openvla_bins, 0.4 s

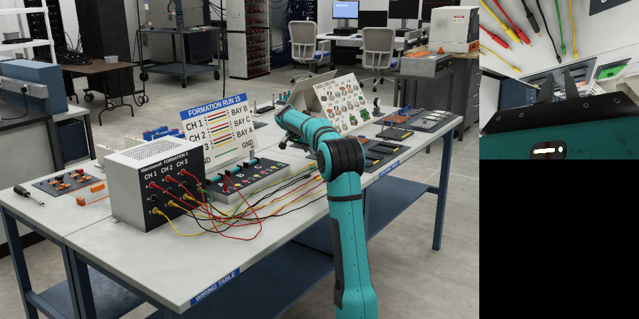R 294 -41 2024, 48 56 68, -69 -24 69, 20. Camera 795, -5 -94 -35

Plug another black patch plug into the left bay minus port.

150 157 154 139 129 114 45
